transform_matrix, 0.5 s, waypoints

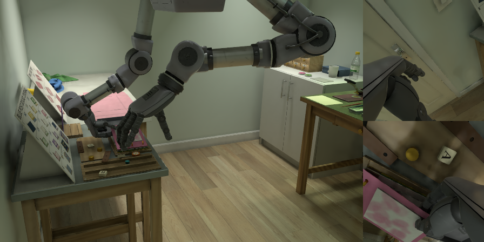R 191 -327 55, -98 -3 -22, 22 -23 -95, 3, tips 15 37 124, 21 55 126, 5 55 125, -12 43 56, -28 40 51. L 217 314 266, 0 0 -100, -100 0 0, 96, tips 15 12 123, 26 -105 124, 5 -106 125, -16 -106 122, -40 -102 103. Base. Camera 412 1089 595, -33 -88 -33, -94 35 0
right matrix: 0.026 0.217 -0.976 0.191 0.972 -0.234 -0.026 -0.327 -0.234 -0.948 -0.217 0.055; gripper: 0.003; thumb: 0.015 0.037 0.124; index: 0.021 0.055 0.126; middle: 0.005 0.055 0.125; ring: -0.012 0.043 0.056; little: -0.028 0.040 0.051
left matrix: 0.000 -1.000 -0.001 0.217 -1.000 0.000 0.000 0.314 0.000 0.001 -1.000 0.266; gripper: 0.096; thumb: 0.015 0.012 0.123; index: 0.026 -0.105 0.124; middle: 0.005 -0.106 0.125; ring: -0.016 -0.106 0.122; little: -0.040 -0.102 0.103
base: 0.000 0.000 0.000

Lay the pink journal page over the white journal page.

right matrix: 0.014 0.513 -0.859 0.199 0.998 -0.063 -0.022 -0.331 -0.066 -0.856 -0.512 0.045; gripper: 0.015; thumb: 0.015 0.032 0.124; index: 0.022 0.062 0.125; middle: 0.005 0.061 0.124; ring: -0.012 0.040 0.063; little: -0.028 0.039 0.055
left matrix: 0.000 -1.000 0.000 0.217 -1.000 0.000 0.001 0.314 -0.001 0.000 -1.000 0.266
